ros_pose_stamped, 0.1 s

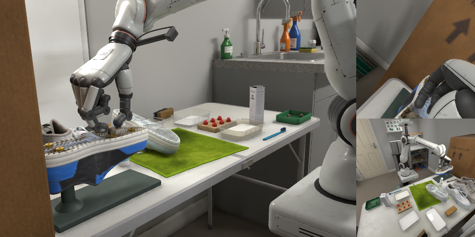R 452 408 863, -2 2 -100, -16 99 2, 10, tips 24 45 154, 25 88 157, 9 63 99, -14 58 88, -30 56 79. Base. Camera -164 844 1072, 66 -71 -24, -73 -68 -3
pose: {position: {x: 0.4516, y: 0.4082, z: 0.8630}, orientation: {x: 0.079, y: -0.997, z: -0.011, w: 0.009}}
gripper: {position: 0.0098}
thumb: {thumb_x: 0.0244, thumb_y: 0.0446, thumb_z: 0.1544}
index: {index_x: 0.0247, index_y: 0.0883, index_z: 0.1568}
middle: {middle_x: 0.0091, middle_y: 0.0629, middle_z: 0.0994}
ring: {ring_x: -0.0140, ring_y: 0.0576, ring_z: 0.0880}
little: {little_x: -0.0305, little_y: 0.0559, little_z: 0.0790}
base: {forward: 0.0000, left: 0.0000, turn_left: 0.000}

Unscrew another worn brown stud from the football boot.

pose: {position: {x: 0.4520, y: 0.4073, z: 0.8640}, orientation: {x: -0.080, y: -0.997, z: -0.014, w: 0.000}}
gripper: {position: 0.0091}
thumb: {thumb_x: 0.0245, thumb_y: 0.0456, thumb_z: 0.1544}
index: {index_x: 0.0248, index_y: 0.0887, index_z: 0.1572}
middle: {middle_x: 0.0091, middle_y: 0.0630, middle_z: 0.1021}
ring: {ring_x: -0.0140, ring_y: 0.0576, ring_z: 0.0907}
little: {little_x: -0.0302, little_y: 0.0562, little_z: 0.0804}
base: {forward: 0.0000, left: 0.0001, turn_left: 0.000}
